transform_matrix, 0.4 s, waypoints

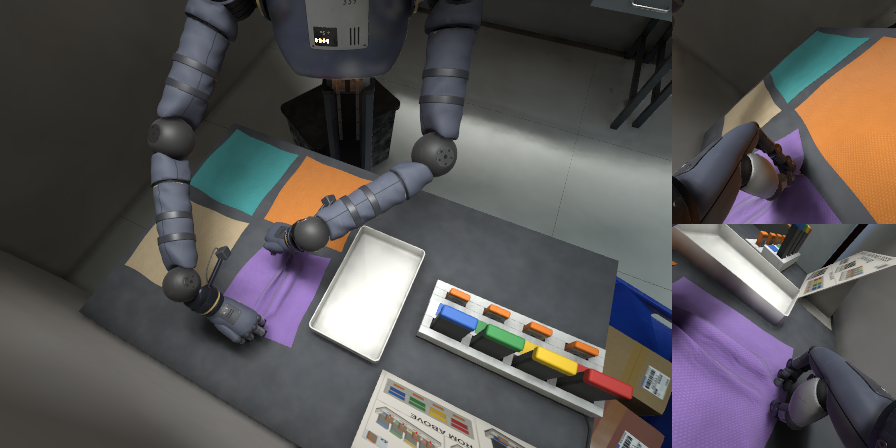R 634 -196 16, 1 1 -100, 42 91 1, 18, tips 15 26 124, 24 58 126, 6 59 125, -10 40 66, -21 39 60. L 435 -129 42, 1 -1 -100, 43 90 0, 0, tips 13 -33 124, 22 -43 123, 7 -45 124, -10 -43 56, -22 -42 50. Base. Camera 820 72 891, -47 -9 -88, -7 100 -6
right matrix: -0.909 0.416 0.007 0.634 0.416 0.909 0.013 -0.196 -0.001 0.015 -1.000 0.016; gripper: 0.018; thumb: 0.015 0.026 0.124; index: 0.024 0.058 0.126; middle: 0.006 0.059 0.125; ring: -0.010 0.040 0.066; little: -0.021 0.039 0.060
left matrix: -0.902 0.432 0.007 0.435 0.432 0.902 -0.007 -0.129 -0.009 -0.003 -1.000 0.042; gripper: 0.000; thumb: 0.013 -0.033 0.124; index: 0.022 -0.043 0.123; middle: 0.007 -0.045 0.124; ring: -0.010 -0.043 0.056; little: -0.022 -0.042 0.050
base: 0.000 0.000 0.000

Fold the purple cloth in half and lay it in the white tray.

right matrix: -0.910 0.415 0.003 0.633 0.415 0.910 0.015 -0.198 0.003 0.015 -1.000 0.010; gripper: 0.012; thumb: 0.015 0.025 0.124; index: 0.024 0.055 0.126; middle: 0.006 0.051 0.125; ring: -0.010 0.040 0.065; little: -0.021 0.039 0.059
left matrix: -0.901 0.433 -0.002 0.436 0.433 0.901 -0.002 -0.129 0.001 -0.002 -1.000 0.041; thumb: 0.017 -0.056 0.116; index: 0.020 -0.037 0.120; middle: 0.005 -0.037 0.120; ring: -0.011 -0.043 0.056; little: -0.021 -0.042 0.050
